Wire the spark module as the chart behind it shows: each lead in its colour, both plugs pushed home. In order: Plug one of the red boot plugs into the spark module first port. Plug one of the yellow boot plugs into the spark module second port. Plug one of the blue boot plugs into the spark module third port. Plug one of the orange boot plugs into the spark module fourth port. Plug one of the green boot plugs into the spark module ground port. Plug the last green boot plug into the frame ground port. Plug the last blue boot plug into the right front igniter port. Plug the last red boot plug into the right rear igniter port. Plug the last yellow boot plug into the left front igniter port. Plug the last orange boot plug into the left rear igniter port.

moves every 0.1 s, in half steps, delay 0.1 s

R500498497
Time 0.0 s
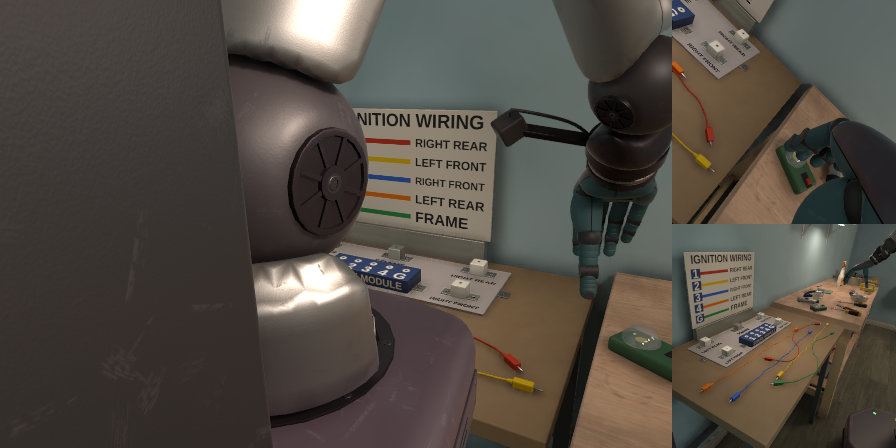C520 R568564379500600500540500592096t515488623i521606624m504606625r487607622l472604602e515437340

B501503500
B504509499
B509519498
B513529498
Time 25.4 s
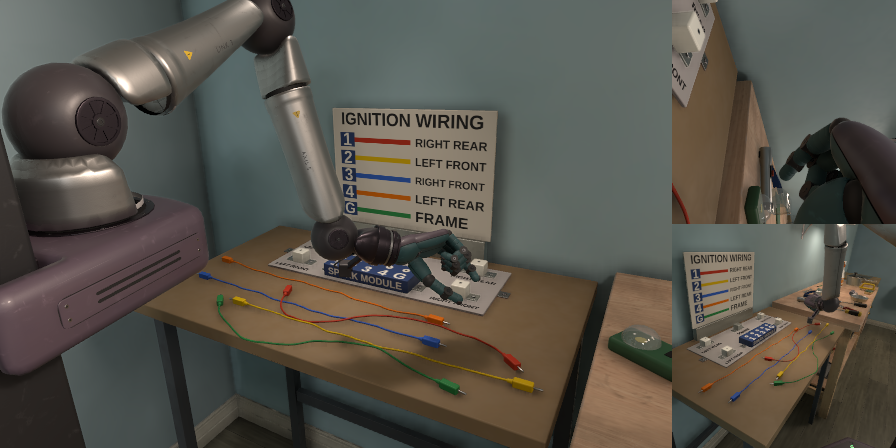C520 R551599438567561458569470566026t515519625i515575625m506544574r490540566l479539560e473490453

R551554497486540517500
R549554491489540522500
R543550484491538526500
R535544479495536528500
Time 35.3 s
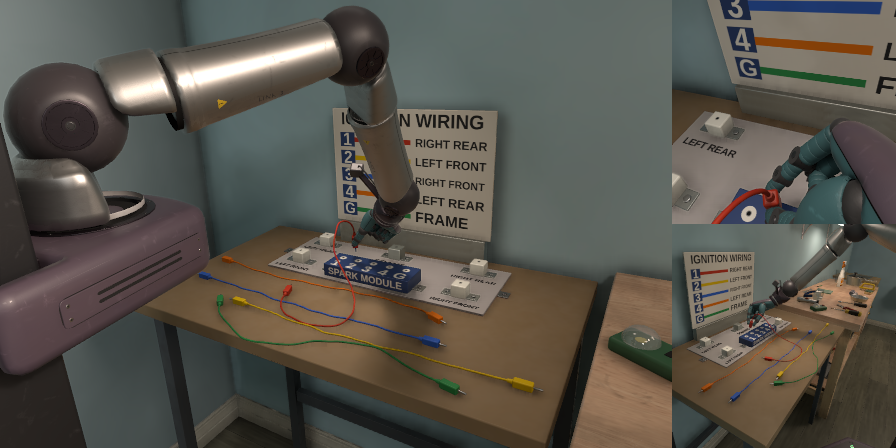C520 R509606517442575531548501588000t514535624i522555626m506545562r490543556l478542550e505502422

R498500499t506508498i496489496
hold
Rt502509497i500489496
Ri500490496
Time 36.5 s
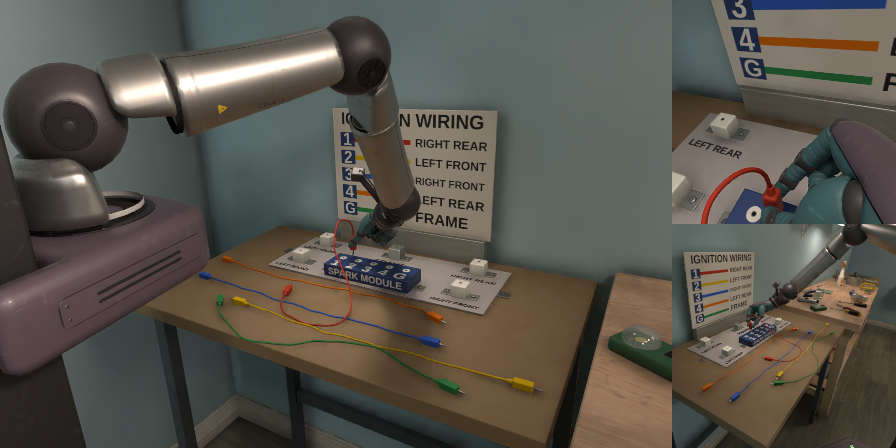C520 R507607518440574532547500588003t517533624i516556626m506545562r490543556l478542550e505504422

R488498503508500496500
R488498503508500496500
R486500505508500496500
R486500505508500496500
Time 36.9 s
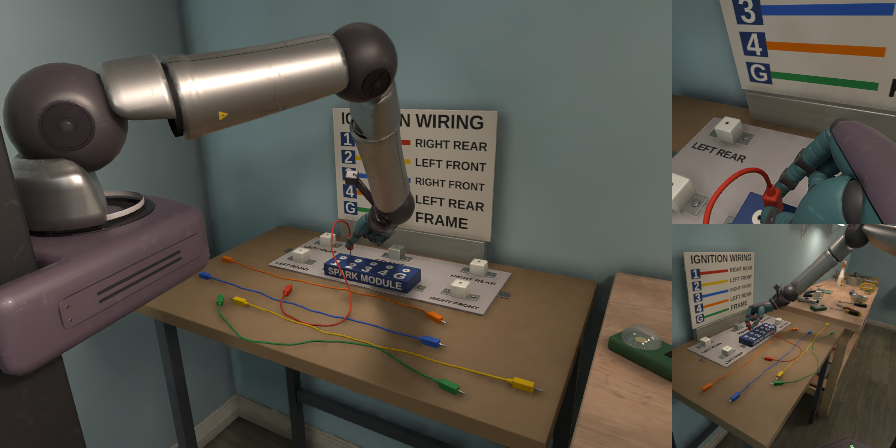C520 R505607519442574535547495588003t517533624i516556626m506545562r490543556l478542550e507507419

R488502503508500496500
R486502505508500496500
R485502504507500497500
R488502503
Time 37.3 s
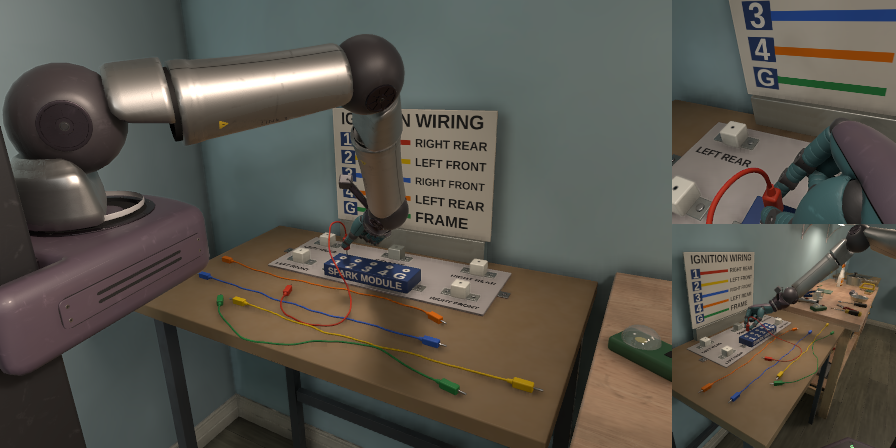C520 R503608520444574539547489588003t517533624i516556626m506545562r490543556l478542550e509511415

R489502502504500498500
R492506501
R494508501t499510498i502490497
R497508500
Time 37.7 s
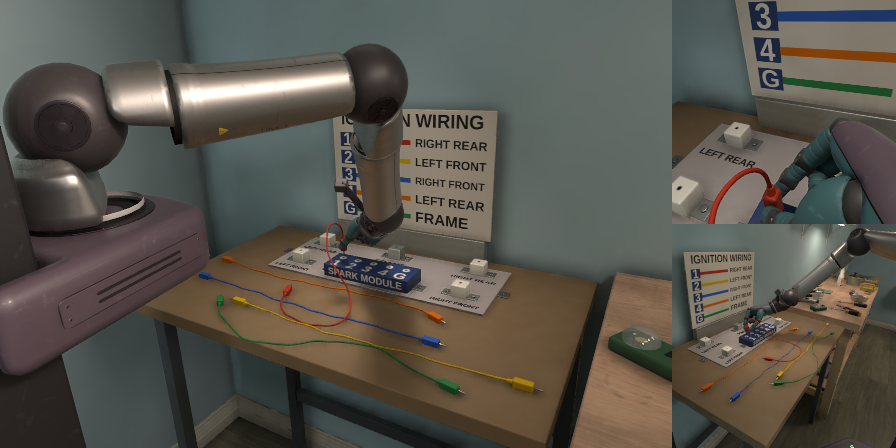C520 R502609521445573540547487588003t517533624i516556626m506545562r490543556l478542550e510513414

R498508499
R498508499
R497508498
R497512498t501511496i501487495
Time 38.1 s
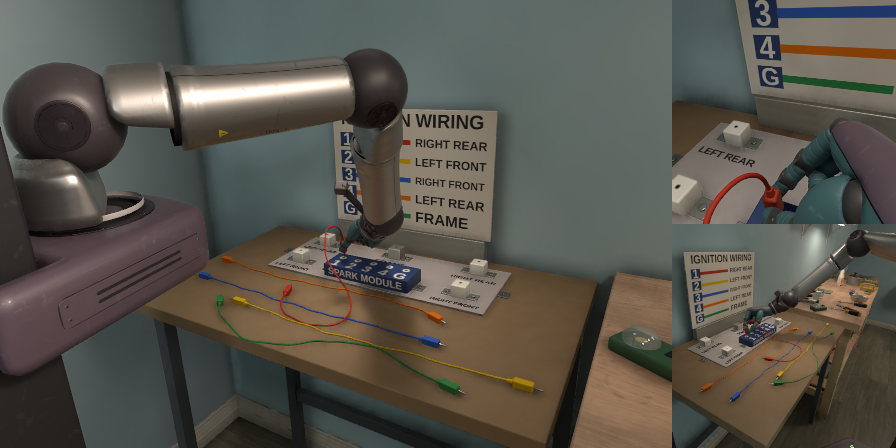C520 R502610521445573540547487587003t516533625i517557626m506545562r490543556l478542550e510515415

R498498499t501514495i502484494
hold
Rt501515495i503486494
hold
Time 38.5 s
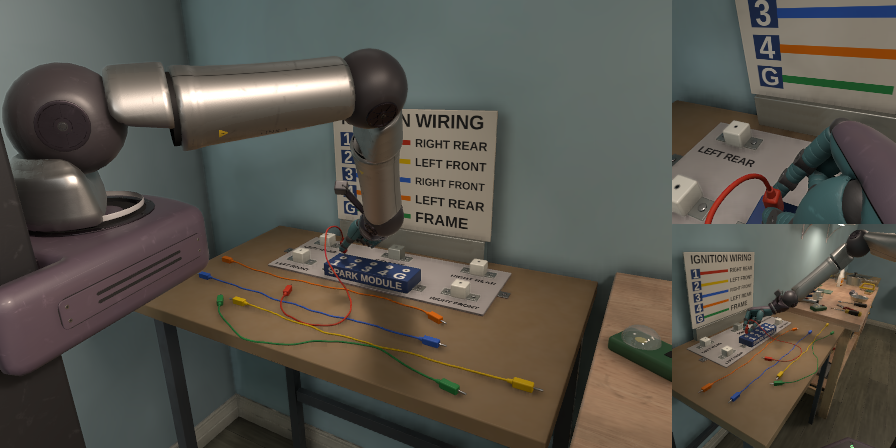C520 R502610521445573540547487588002t516533624i516556626m506545562r490543556l478542550e510515415

hold
hold
Rt501509498i500490497
hold
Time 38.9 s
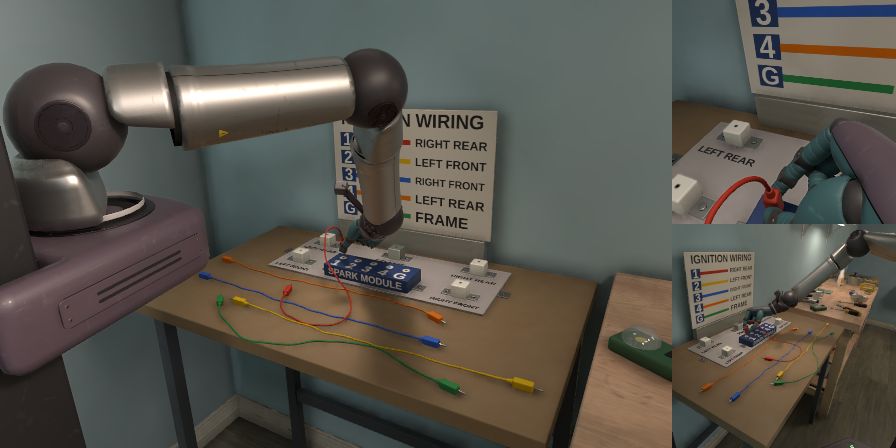C520 R502610521445573540547487588002t515534624i517556626m506545562r490543556l478542550e510514415

R498496499499500502500
R498492499495500504500t502510497
R498488499487500508500
R497484500478500514500
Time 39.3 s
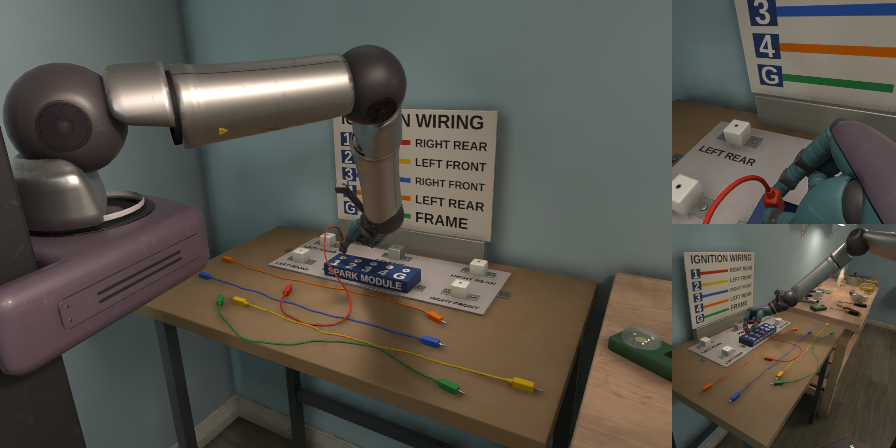C520 R502609521444573539547489588003t515533624i516556626m506545562r490543556l478542550e509513415

R499484502472500515500
R499488502480500510500
R499492502489500505500
hold
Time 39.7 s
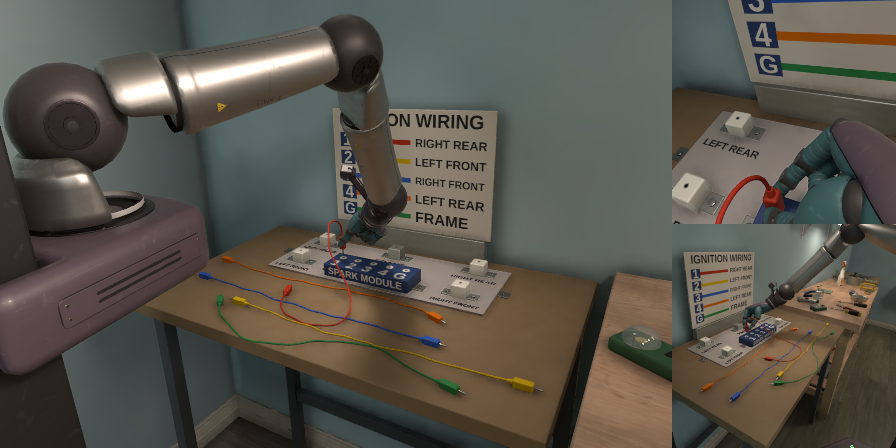C520 R501607521438573529547505588003t515533624i516557626m506545562r490543556l478542550e503504426

R500498497
hold
R498500499501500498500
R498502499505500496500
R497504498508500496500
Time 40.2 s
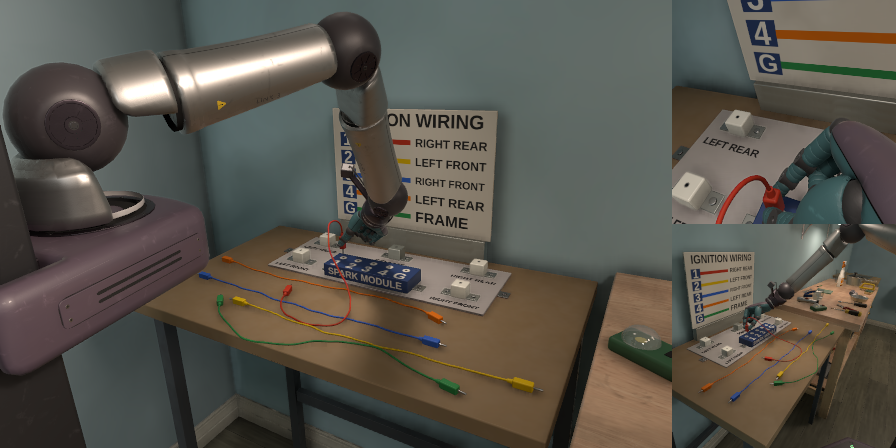C520 R501607521438573528547505588003t515533624i516557626m506545562r490543556l478542550e503503427

R497506498508500496500
R497506498506500499500
R498508499
R498508499
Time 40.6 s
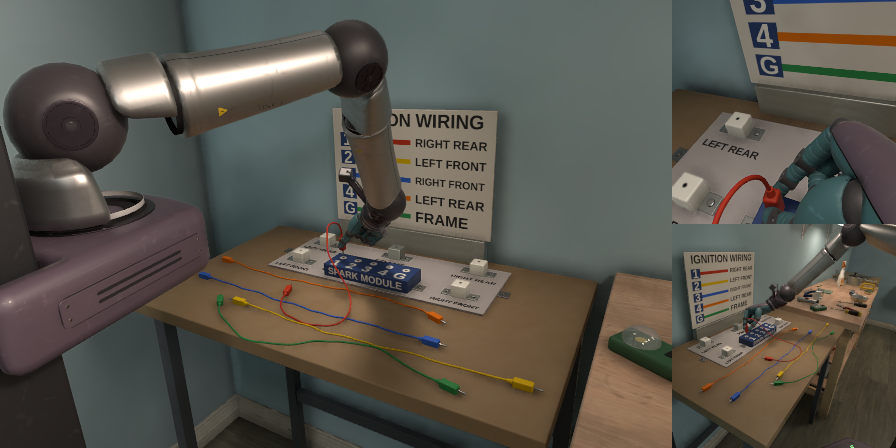C520 R501608521440573531547501588003t515533624i516557626m506545562r490543556l478542550e505506424

R498508499
R500508497
R500508497
R500508497
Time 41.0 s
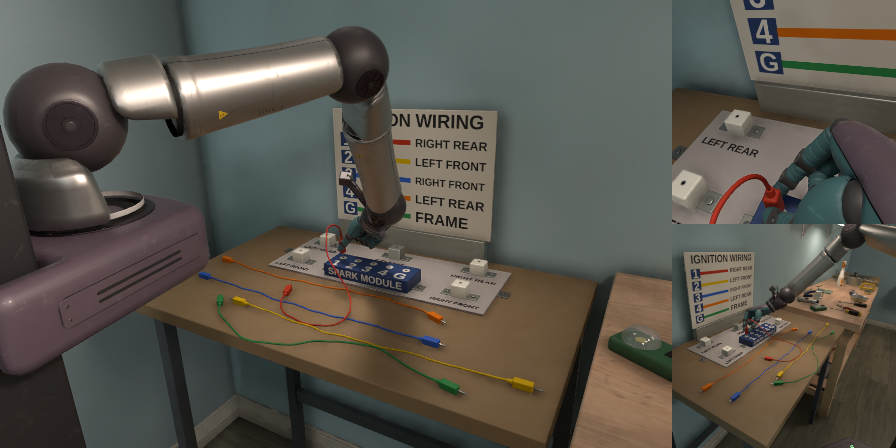C520 R501610521440573532547501588003t515533624i516557626m506545562r490543556l478542550e505507424

R500506497
Rt501512496i502487495
R498498499t502514495i503485494
hold
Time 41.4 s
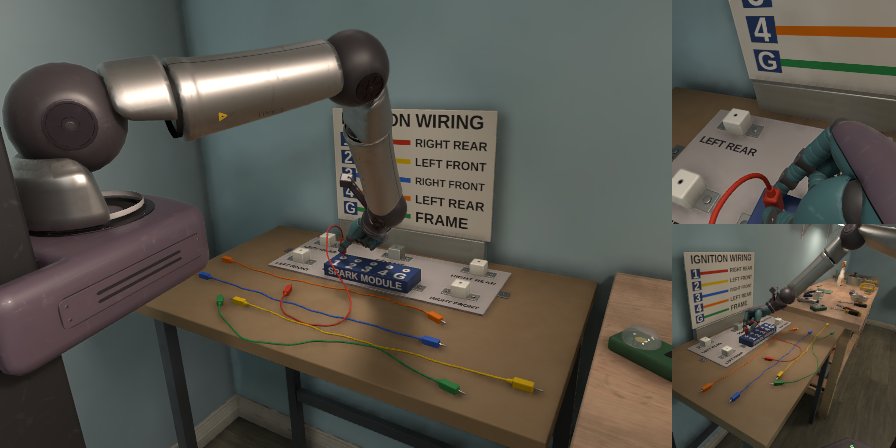C520 R502611521440573532547500588002t516533624i516556626m506545562r490543556l478542550e505508424

hold
R497498498
hold
hold
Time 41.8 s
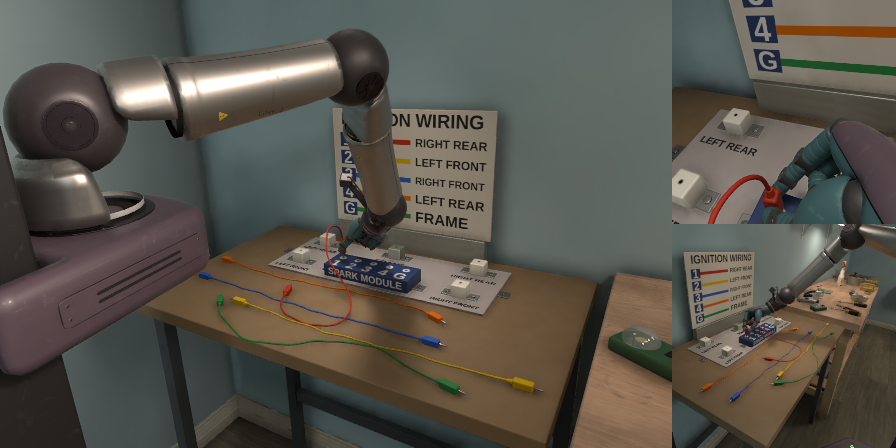C520 R501610521440573532547501588002t516533624i517556626m506545562r490543556l478542550e505508424

Rt501509498i500490497
Rt501513496i501487495m500500501l500500501
R500502497t502518494i502482493
R501508498497500500500
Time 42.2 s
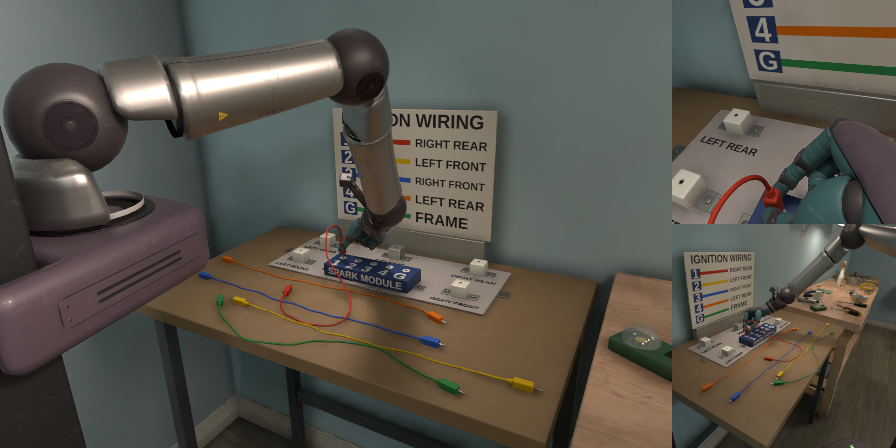C520 R501610521440573532547501588002t515533624i516556626m506545563r490543556l478542551e505508424

R500510497t503520493i504480492
R497514498t503524491i505476490
R495516496t503528488i505473486
R494520495t503531486i506469484m500500499
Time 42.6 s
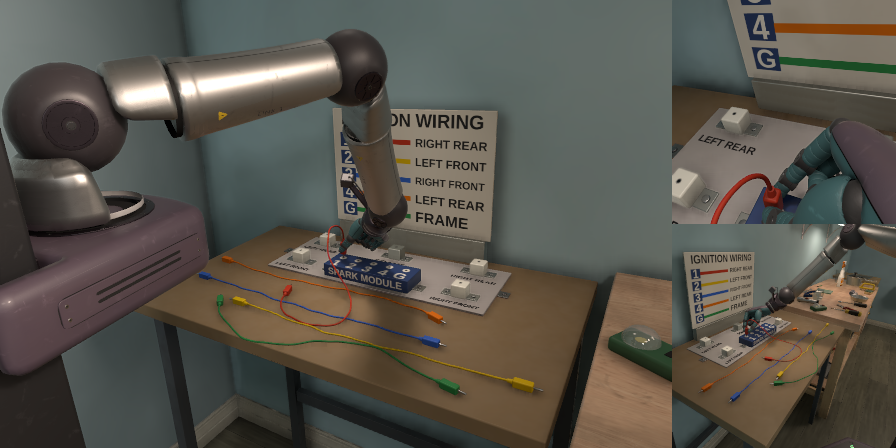C520 R502611521439573531547502588002t516534624i516556626m506545563r490543556l478542551e505509425

R494520495t504535483i507466481
R495520494t504537481i507463478
R494524495
R492526494
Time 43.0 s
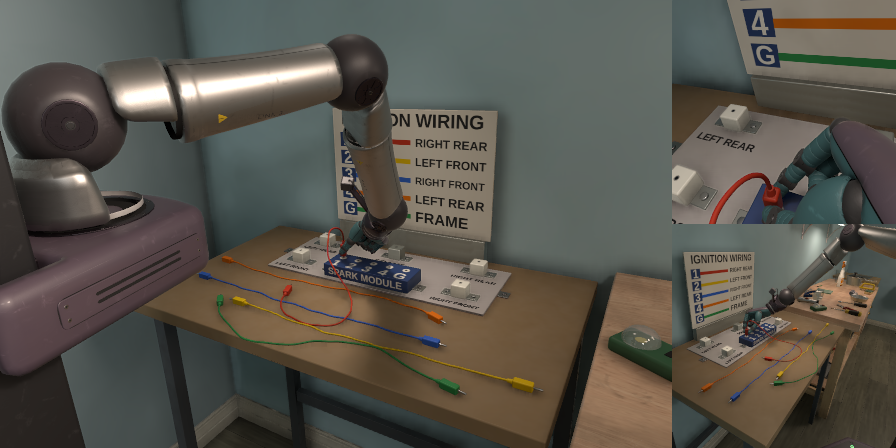C520 R502613521439573532547501588001t517534624i517556626m506545562r490543556l478542551e505510425

Ri507462477
hold
hold
R491508496498498499500
R491496499
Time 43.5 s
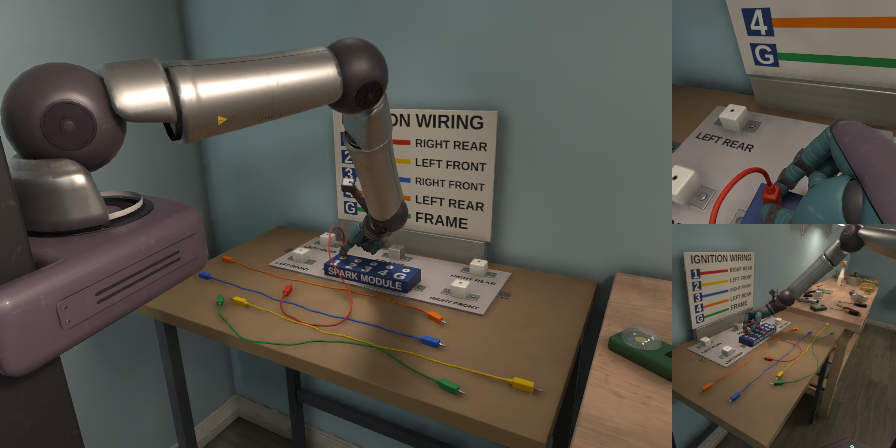C520 R502613521439573532547501588001t518535624i517556626m506545562r490543556l478542551e505511425

R491496499501498498500
hold
R492502497
R495506496
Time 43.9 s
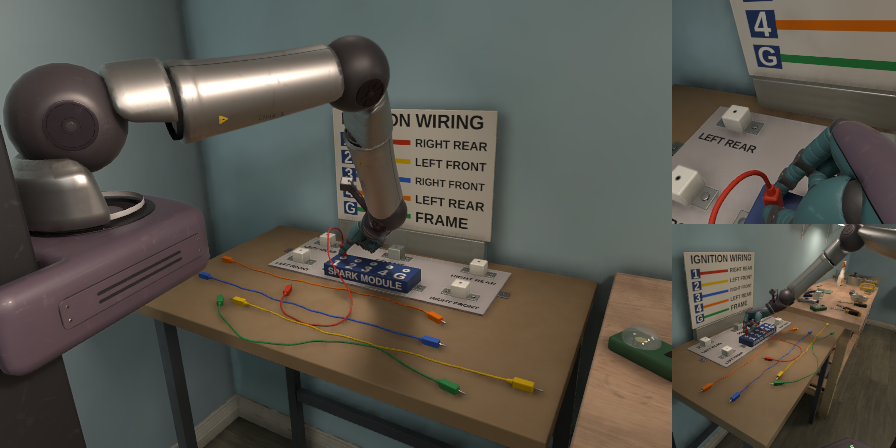C520 R501612521440573532547500589001t516535624i517556626m506545562r490543556l478542551e505510424

R495512496
R495516496
R494520495
R494524495
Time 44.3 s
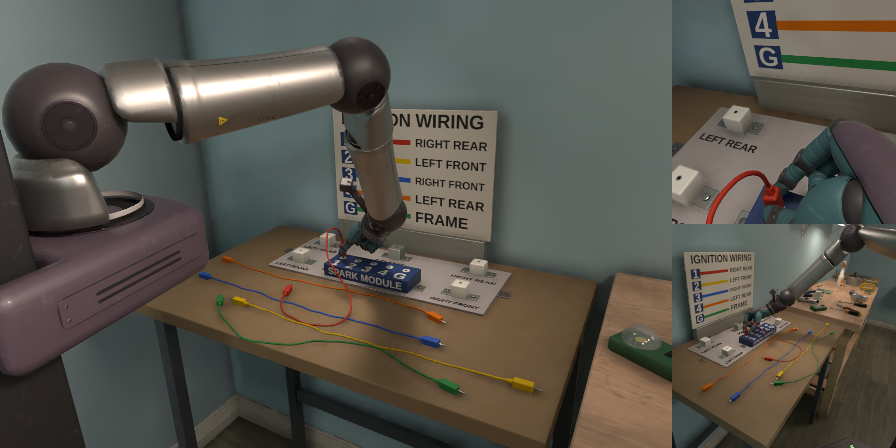C520 R501612521440573532547499588001t516535624i517556626m506545562r490543556l478542551e505511424

R492528494498500499500
R490530493
R490530493
hold
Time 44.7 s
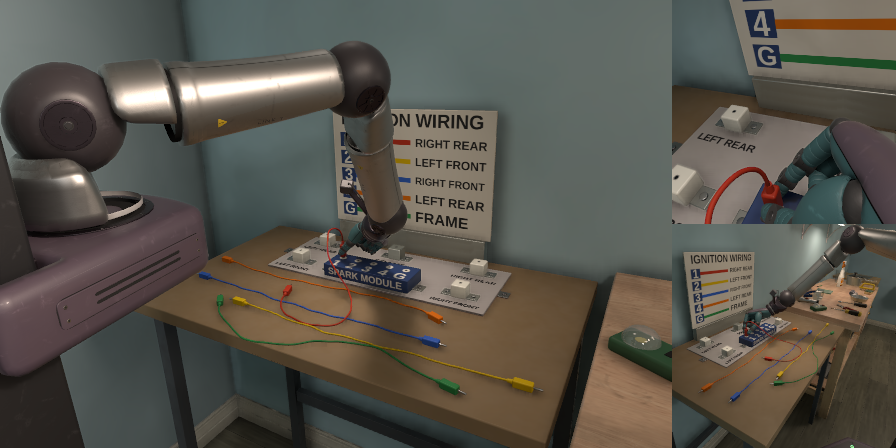C520 R501614521440573533547499588000t518535624i517556626m506545562r490543556l478542551e506512424

hold
hold
R491514496
R492506497
R494500498
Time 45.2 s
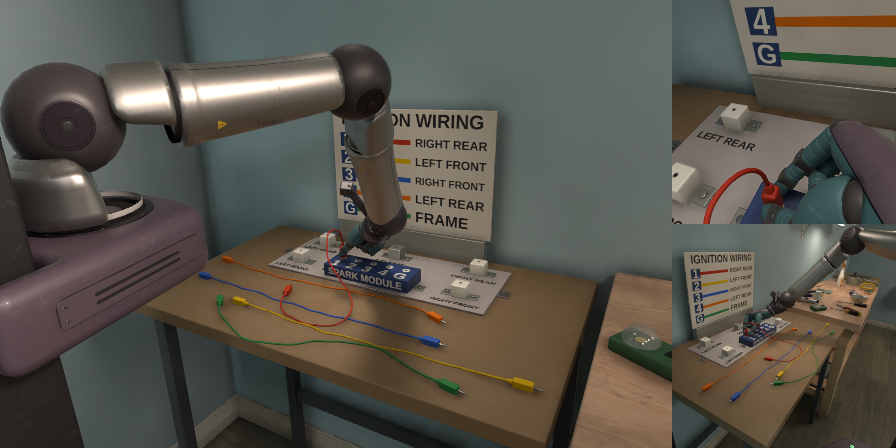C520 R501614521440573533547499588000t518535624i517556626m506545562r490543556l478542551e506513423

R496494499
R496494499
hold
Rt504529487i506468483l500500499
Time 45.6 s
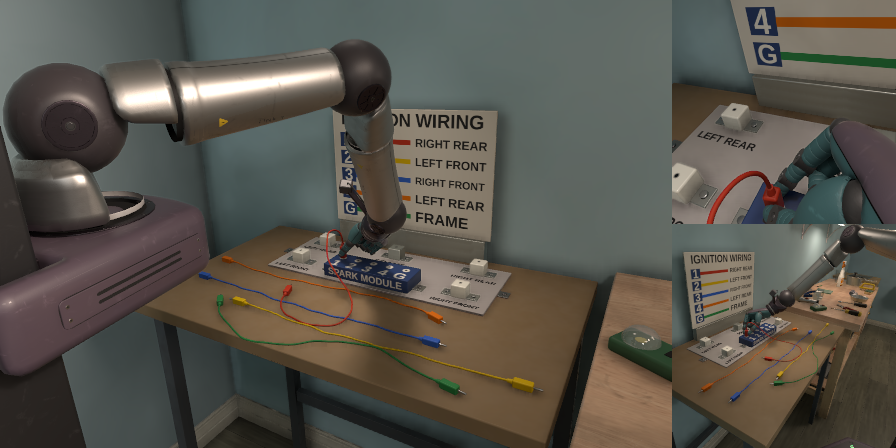C520 R501613521440573532547500588001t516535624i517556626m506545562r490543556l478542551e506511423

R497496498t503522492i504474488r500500499
Rt504526489i505471485
Rt503522492i504476489
Rt501508498i501491497r500500501
Rt500499500i500501500
Rt500497500i499503500
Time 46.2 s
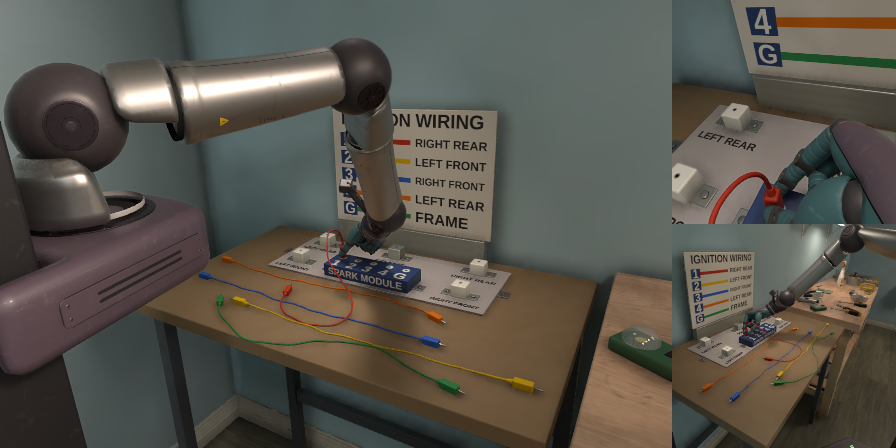C520 R501613521440573532547500588002t515534624i516557626m506545562r490543555l477542550e506511423

Rt500495499i499504499
Rt501484499i499517498m500499505r500500503l500499503
Rt500486500i499520498m500499504r500498506l501497504
Rt500490501i499513500m500499508r500499504l501499505
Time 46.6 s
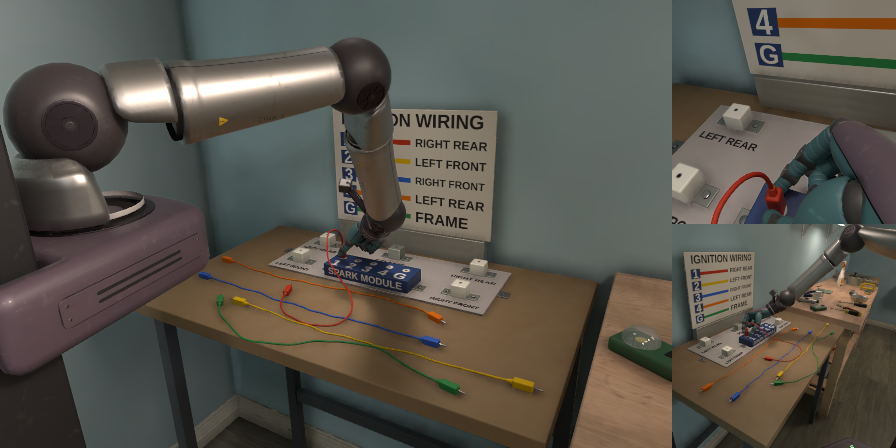C520 R501613521440573532547500588011t515528623i516563626m506545563r490543557l477541551e506511423

Rm500500506r500498505l501499503
Ri500498501m500500506r500498503
Rm500500504r500498503l500500502
Rm500500502r500500502
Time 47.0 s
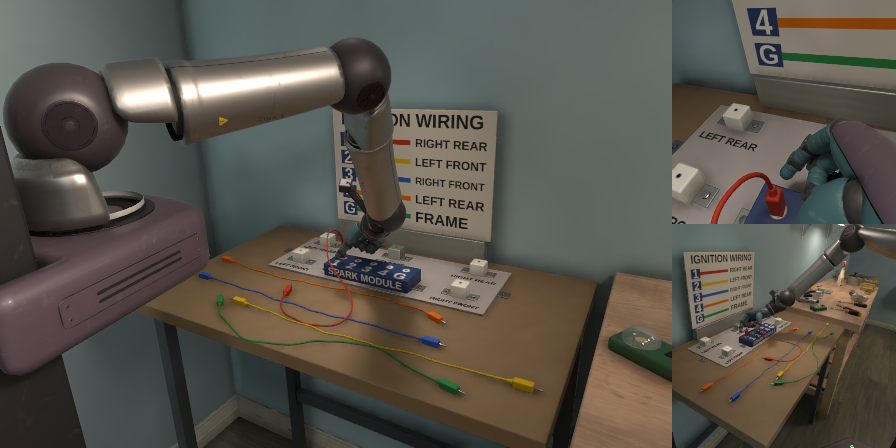C520 R501613521440573532547500588027t515518624i515576626m506544572r490541563l478540556e505511423

R500498497m500500502r500500502
R505492494m500500501r500500502l500500502
R514482488
R529468474
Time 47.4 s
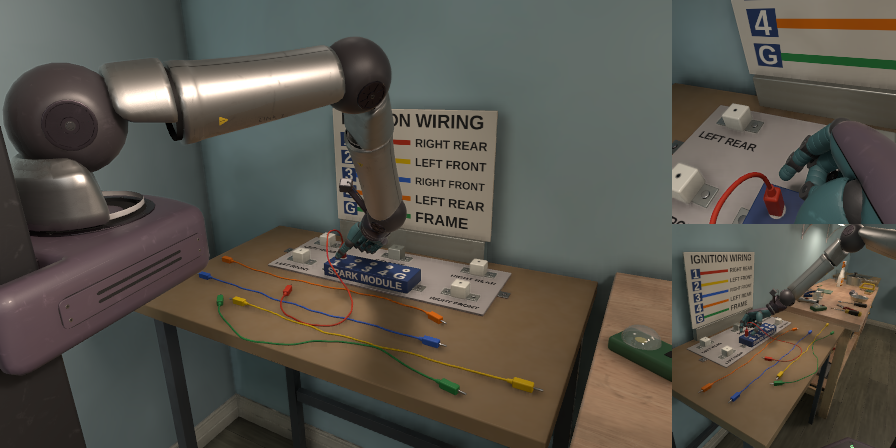C520 R502612521440573532547500588026t515518624i515575626m506543574r490540566l478540558e506511423

R543458457498500496500l501500501
R552462431491502489500
R554472411484502478500
R549486397477502471500l500499501
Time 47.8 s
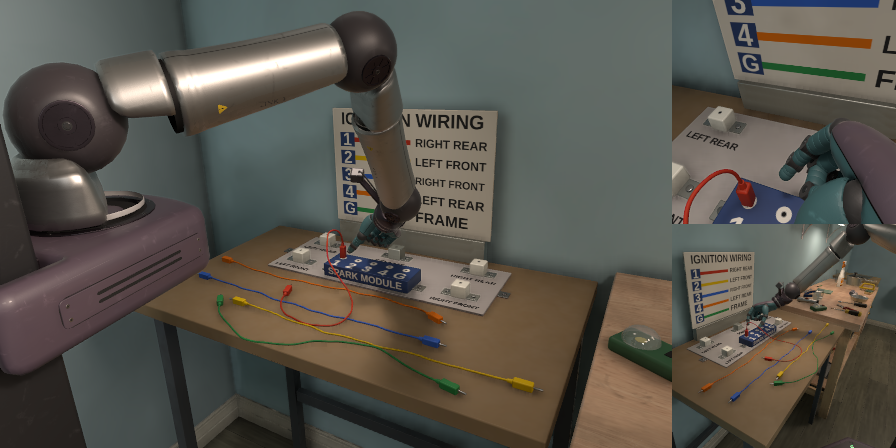C520 R510606512443577530547500588026t515518624i515575626m506543574r490540566l479540559e507503419

R547492391473500466500e490420473
R545496390471500465500
R545496390470500463500
R545496390471500462500
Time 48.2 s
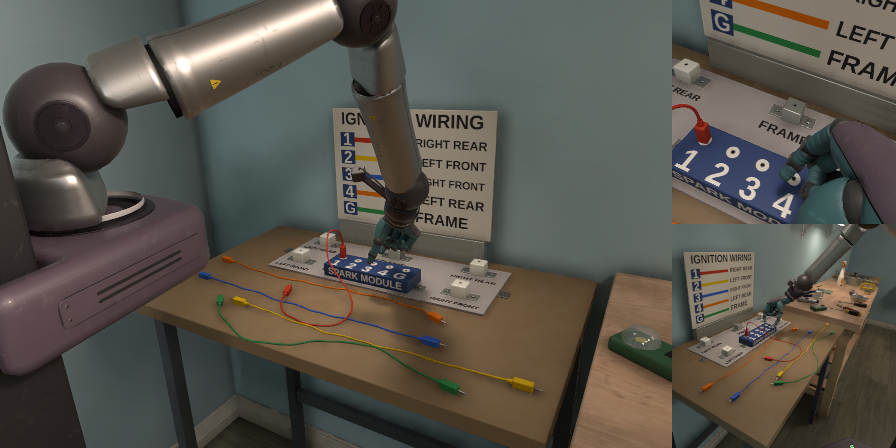C520 R519606493461590517549505587026t515518624i515575626m506543574r490540566l478539560e506489412

R544494391471498462500
R544494388473498463500
R542496390473498463500
R542496390474498461500
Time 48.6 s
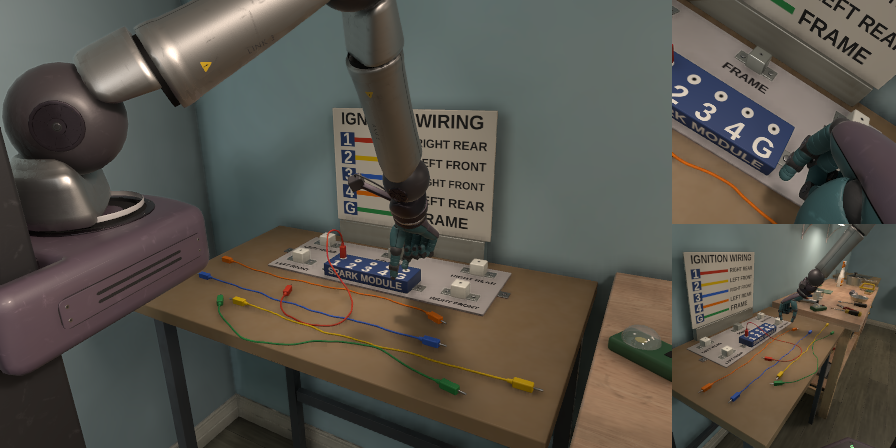C520 R528605473483599501550508586026t515518624i515575626m506543574r490540566l478539560e505480405

R541498392474498461500
R542500390476498461500
R542502390478498459500
R542504390479498458500e515522407
